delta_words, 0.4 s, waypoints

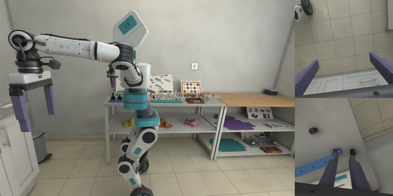R -407 350 1672, 5 99 9, -90 1 43, 27. L -378 224 453, 0 100 0, 9 0 -100, 128. Base. Camera 469, 1 28 96, 100 -4 0

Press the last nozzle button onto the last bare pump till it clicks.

R left 19 down 34 away 78 tipnear 4 cw 4 tipleft 3 L right 0
